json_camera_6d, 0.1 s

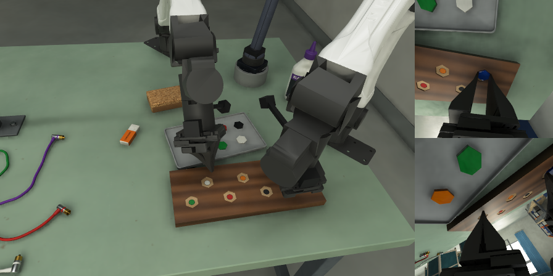R 9 60 585, 11 97 20, 95 -5 -30, 0. L 152 62 591, 1 61 79, 98 -15 10, 22. Camera 492, 4 -69 -72
{"right": {"position": [0.009, 0.060, 0.585], "rotation": [0.280, -0.228, 0.932, 0.953, -0.046, -0.298], "gripper": 0.000}, "left": {"position": [0.152, 0.062, 0.591], "rotation": [-0.182, -0.778, 0.602, 0.983, -0.151, 0.102], "gripper": 0.022}}

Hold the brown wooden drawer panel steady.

{"right": {"position": [0.009, 0.060, 0.585], "rotation": [0.281, -0.225, 0.933, 0.953, -0.046, -0.299], "gripper": 0.000}, "left": {"position": [0.149, 0.067, 0.586], "rotation": [-0.181, -0.757, 0.628, 0.983, -0.134, 0.123], "gripper": 0.020}}
